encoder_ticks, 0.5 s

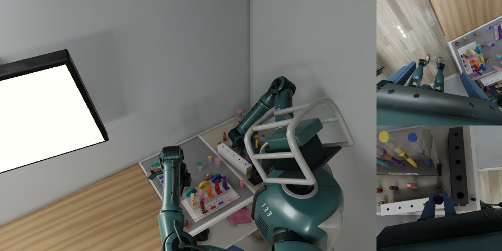R joints 9 111 -52 124 74 -70 162, 183 -527 131, -30 -34 -89, -75 66 0, 19. L joints 109 7 -85 84 108 -99 80, 415 -38 386, 0 0 -100, 0 -100 0, 110. Torso joints 461. Base. Camera 156 614 1253, 22 -75 -62, -98 -18 -13
2152,3306,1461,3455,2888,1254,3892,19,3289,2130,1085,3008,3280,918,2953,110,461,0,0,2048

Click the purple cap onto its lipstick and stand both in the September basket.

2170,2991,1617,3617,2718,864,3941,15,3288,2131,1085,3008,3280,919,2953,110,461,0,0,2048
